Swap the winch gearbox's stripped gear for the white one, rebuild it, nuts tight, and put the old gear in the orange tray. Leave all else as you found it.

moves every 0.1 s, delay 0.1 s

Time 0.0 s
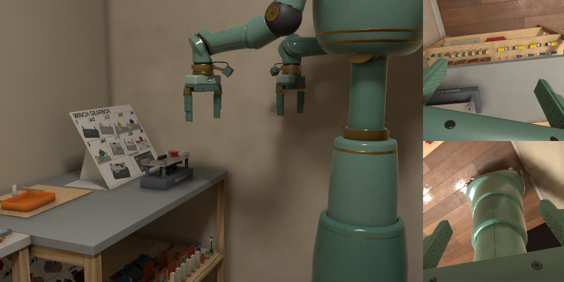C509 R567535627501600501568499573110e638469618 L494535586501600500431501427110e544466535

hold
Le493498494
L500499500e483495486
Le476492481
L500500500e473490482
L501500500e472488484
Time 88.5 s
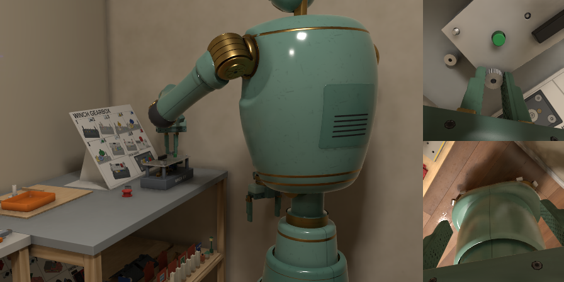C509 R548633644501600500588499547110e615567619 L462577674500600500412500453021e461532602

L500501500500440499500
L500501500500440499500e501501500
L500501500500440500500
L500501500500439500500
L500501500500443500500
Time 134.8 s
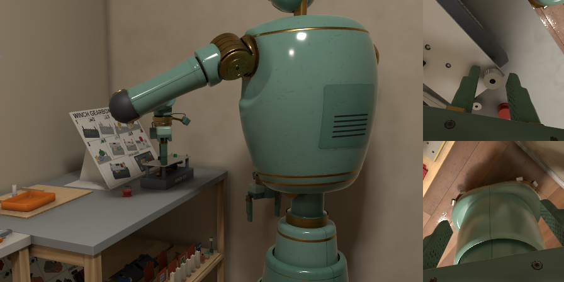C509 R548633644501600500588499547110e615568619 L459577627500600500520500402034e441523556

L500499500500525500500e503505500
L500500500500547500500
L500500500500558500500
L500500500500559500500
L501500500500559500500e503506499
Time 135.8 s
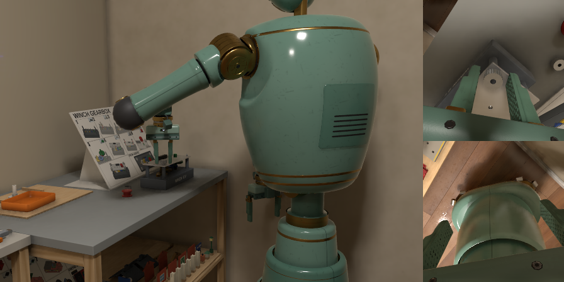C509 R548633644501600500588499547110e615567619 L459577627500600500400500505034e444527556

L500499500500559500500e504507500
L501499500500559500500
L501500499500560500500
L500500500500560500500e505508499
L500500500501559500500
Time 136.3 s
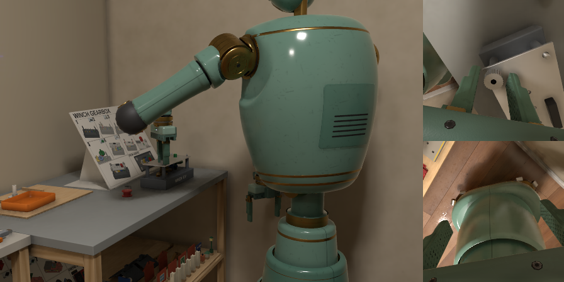C509 R548633644501600500588499547110e615567619 L459577627500600500461501592034e446530556

L500500500501559500500
L501500500500559501500e505509501
L500500500500559501500
L500499500500559500500e507509500
L500499500500559500500
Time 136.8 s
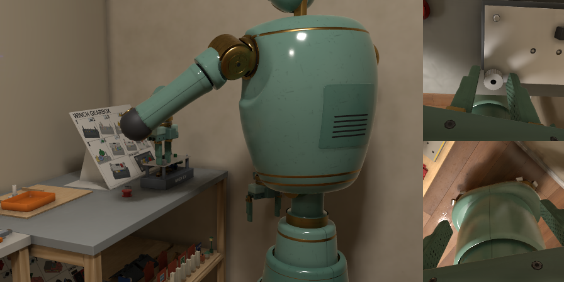C509 R548633644501600500588499547110e615568619 L459577627500600500574500567034e449536556

L500500499500559500500e507509501
L500500499500556500466
L500500500500535500500
L500500500500512501500
hold
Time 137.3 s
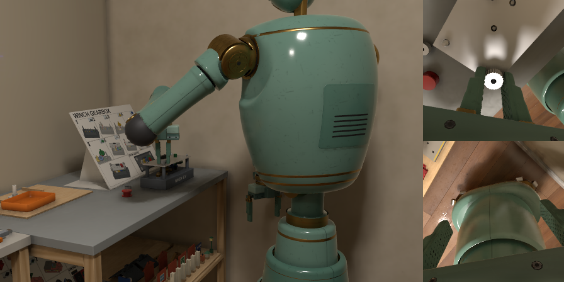C509 R548633644501600500588499547110e615568619 L459577627500600500600500498021e452539556

L500499500500496500500
L500499500500475500500e498498499
L500499500500452500500
L500499500500442500500e494491499
L500499500500441500500
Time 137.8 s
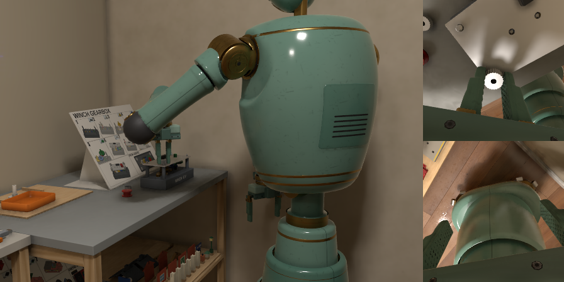C509 R548633644501600500588499547110e615568619 L459577627500600500590500545021e450538556

L500499500500441500500
L500499500500441500500e494493500
L500499500500441500500
L499499500500440500500
L499499500500440500500e496493500
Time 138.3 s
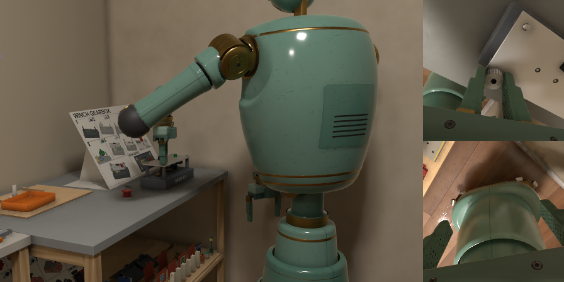C509 R548633644501600500588499547110e615568619 L459577627500600500499500600021e447533556

L499499499500441500500
L500499499500441500500
L500499499500441500500e496494501
L500499499500440500500
L500499499500440500500
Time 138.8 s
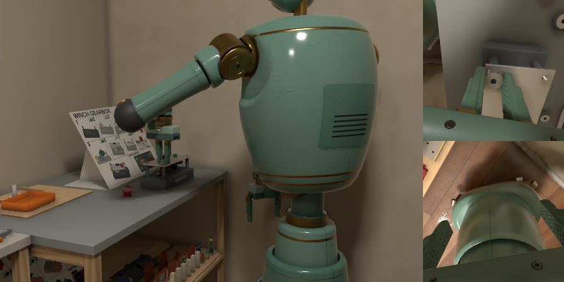C509 R548633644501600500588499547110e615568619 L459577627500600500405500532021e444528556

L500499499499441500500e498495501
L500499499499441500500
L500499499500441500500
L500499499500441500500
L500499499500441500500e498496500
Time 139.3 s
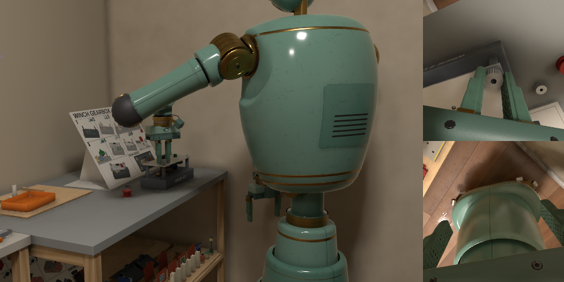C509 R548633644501600500588499547110e615567619 L459577627500600500422500438021e443526556

L500499499500440500500
L500499499500440500500
L500499499500445500500
L500499499500466500500
L500499499500488500500
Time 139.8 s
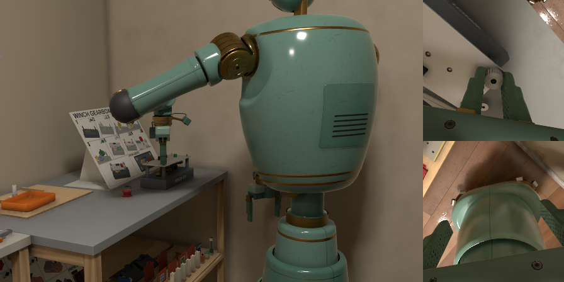C509 R548633644501600500588499547110e615567619 L458577627500600500515500401021e441523556

L500499499500498500500
hold
L500499499500500500513
hold
hold
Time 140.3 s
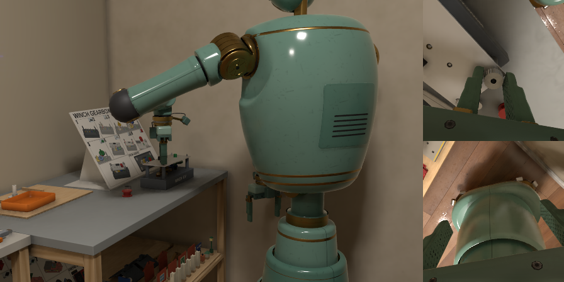C509 R548633644501600500588499547110e615567619 L458577627500600500521500402034e441522556

L501500500
L501500500500505500500
L501500500500525500500e502506500
L500500500500547500500
L500500500500557500500
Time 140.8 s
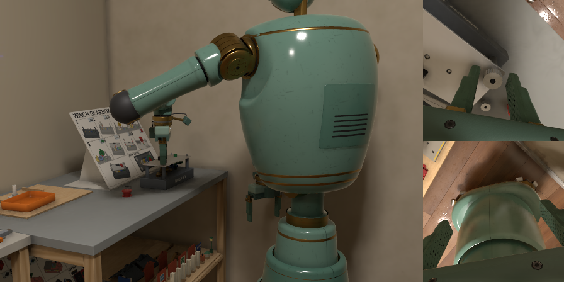C509 R548633644501600500588499547110e615567619 L459577627500600500495500400034e442523556

L500499500500559500500
L501499500500559500500e504506500
L500500500500559500500
L501500500500559500500
L500500500500559501500e503507500
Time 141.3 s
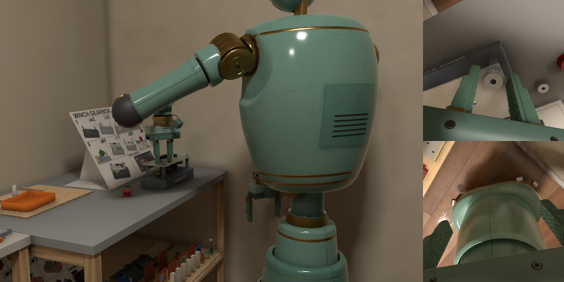C509 R548633644501600500588499547110e615567619 L459577627501600500408501460034e443526556

L500500500500559501500
L500500500500559500500
L501499500500559500500e504507500
L501499500500559500500
L500500499500559500500
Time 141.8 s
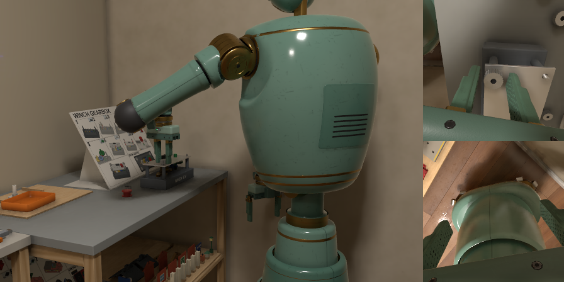C509 R548633644501600500588499547110e615568619 L459577627500600500424500565034e445529556

L500500500500559500500e505507500
L500500500500559501500
L500500500500559501500e506509500
L500499500500559500500
L501500499500559500500e506509500
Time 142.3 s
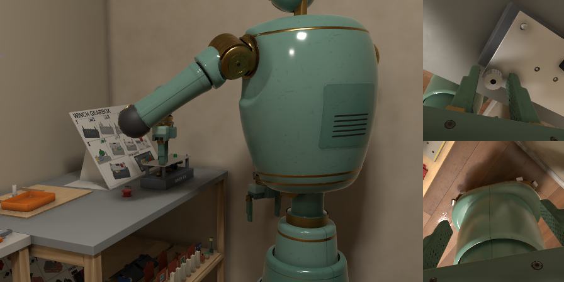C509 R548633644501600500588499547110e615567619 L459577627500600500525500597034e447533556

L500499500500559500500
L500500500500559500500e507509501
L500500500500559500500
L501500499500559500500e508510501
L501499500500559500500
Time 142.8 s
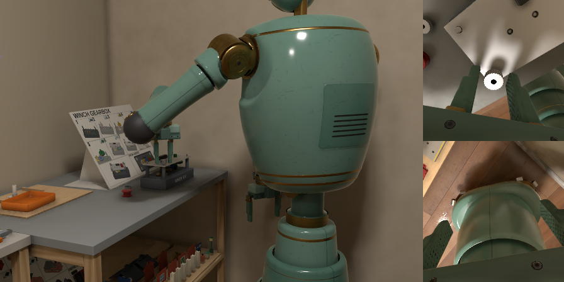C509 R548633644501600500588499547110e615567619 L459577627500600500598500520034e450537556

L500499500500559500500e509511502
L500500500500559500500
L500500500500555500500
L500499500500534500500
L500500500500512500500
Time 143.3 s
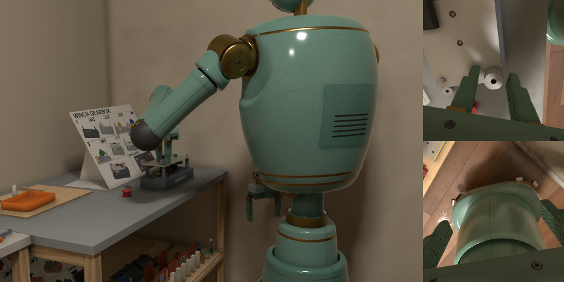C509 R548633644501600500588499547110e615567619 L459577627500600500567500425034e455543557

hold
hold
L500499499500499500466
hold
hold
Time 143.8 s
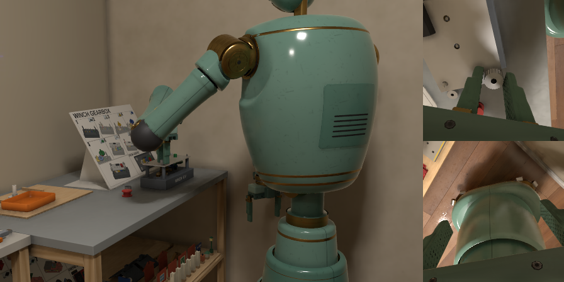C509 R548633644501600500588499547110e615567619 L459577627500600500563500423021e455543557

L500500500
L500500500500496500500e502503500
L500500500500476500500e499499499
L500500500500453500500
L500500500500443500500e491489497
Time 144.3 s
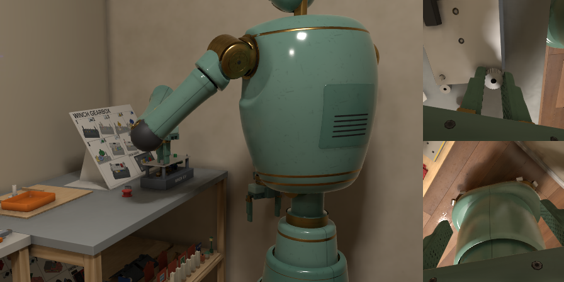C509 R548633643501600500588499547110e615567619 L459577627500600500587500450021e454542557

L500500500500441500500
L500500500500441500500e492491498
L500500500500441500500
L500500500500441500500e493491499
L500500500500441500500
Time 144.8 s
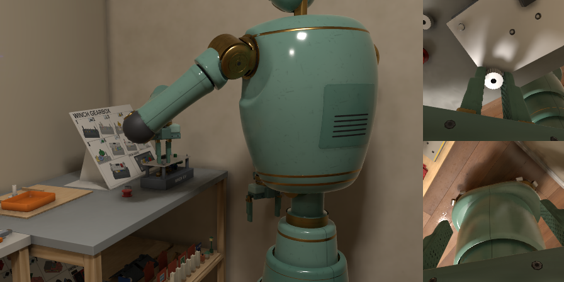C509 R548633644501600500588499547110e615567619 L459577627500600500589500546021e450537556

L500500500500441500500e494492500
L500500500500441500500
L500500500500441500500e495493500
L500500500500441500500
L500500499500441500500e496494500
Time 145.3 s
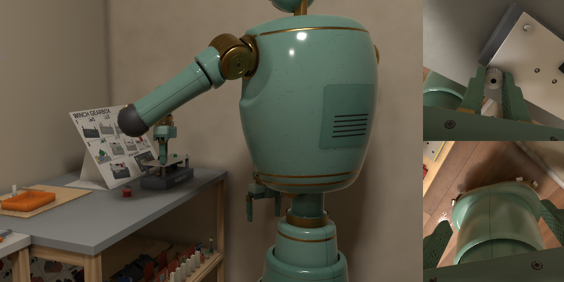C509 R548633644501600500588499547110e615568619 L459577627500600500498500600021e447532556

L500500499500441500500
L500500499500441500500
L500500499500441500500e497494500
L500500499500441500500
L500500499500441500500
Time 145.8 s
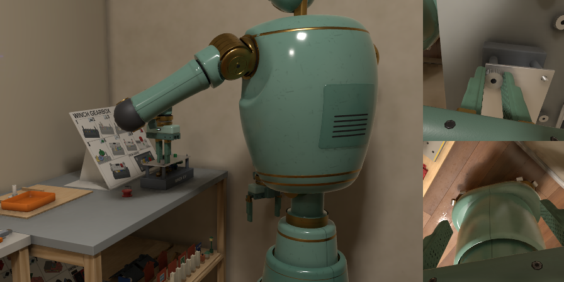C509 R548633644501600500588499547110e615568619 L459577627500600500409500542021e444529556

L500500499500441500500e497495500
L500500499500441500500
L500500499500441500500
L500500499500441500500e498496499
L500499499500441500500
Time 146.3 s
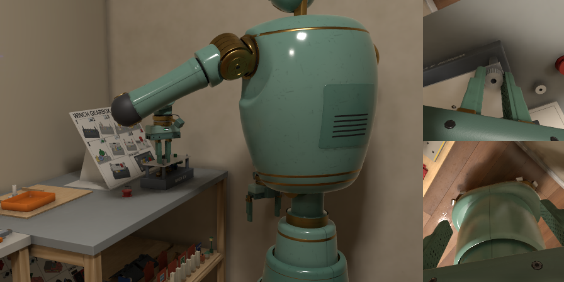C509 R548633644501600500588499547110e615568619 L459577627500600500422500437021e442525556

L500499499500441500500
L500498499500441500500
L500497499500445500500
L500497499500465500500e499499500
hold
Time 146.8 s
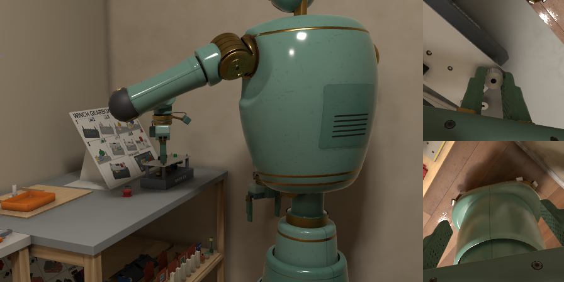C509 R548633644501600500588499547110e615567619 L458576627500600500515500401021e441522556

hold
L501500500500500500500
hold
L500498500500501500500
L499487499500507500500
L497477498500516500500
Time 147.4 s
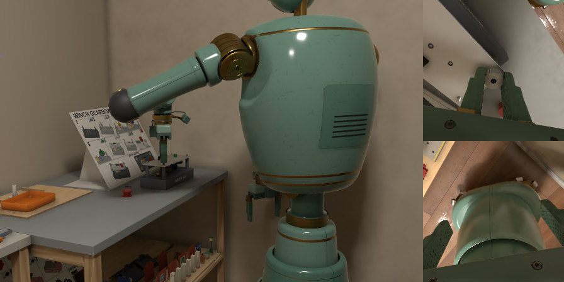C509 R548633644501600500588499547110e615568619 L458575627500600500518500402021e441522556

L488477492500531500500
L477484486500545500500
L470493483500551500500
L469502483499553500500e502497479
L474514485499553501500
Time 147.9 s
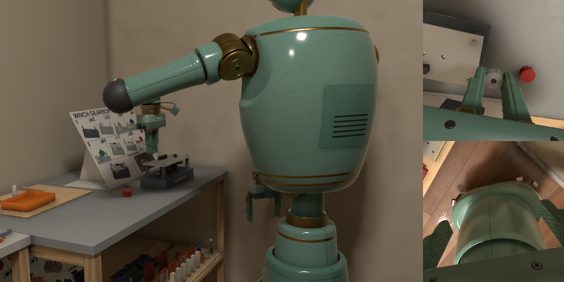C509 R548633643501600500588499547110e615568619 L448567621500600500448501414021e439516549

L481525489500553501500
L489532494500553501500
L496536498500553501500
L501538500500553500500
L501537501501550500500e512524501
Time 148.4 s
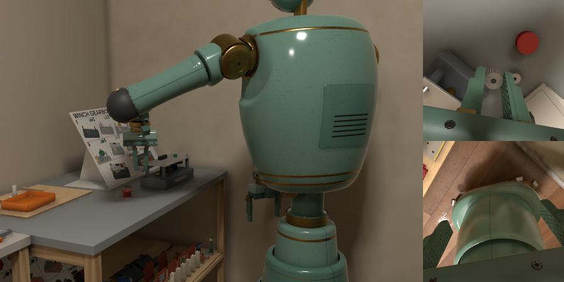C509 R548633644501600500588499547110e615567619 L441583616500600499400500497021e442521544

L501534501501535501500
L501529500500519501500
L501521500500508500500
L501513500
L501506500
